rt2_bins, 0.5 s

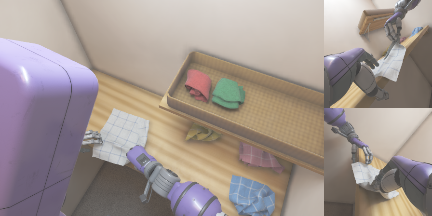R 316 48 862, 15 37 -92, 33 85 40, 0, tips 16 44 124, 22 54 127, 4 46 124, -12 47 122. L 304 249 804, 44 -47 -77, -52 56 -64, 74, tips 15 -2 124, 21 -91 125, 4 -92 125, -13 -92 122. Base. Camera 132 -212 1748, 42 26 -87, 44 -90 -5

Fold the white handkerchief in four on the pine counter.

0 128 128 128 128 128 128 254 128 128 128 128 128 128 128 128 128 128 128 128 129 114 121 124 125 125 46 128 129 128 128 127 128 128 127 128 128 127 128 128 128 128
